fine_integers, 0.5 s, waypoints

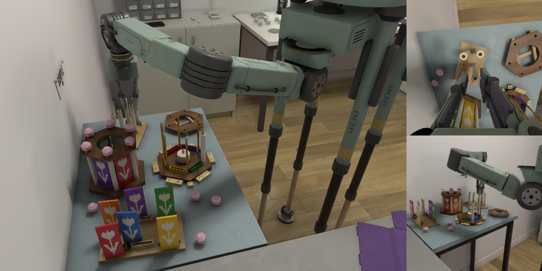R 579 -386 130, 0 0 -100, -85 52 0, 24. Base. Camera 958 420 617, -53 -61 -59, -76 66 -1
57922,-38582,12983,15340,-27406,41,2441,0,0,0

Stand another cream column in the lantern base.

57916,-38608,9767,15333,-27405,42,40,-7,3,0
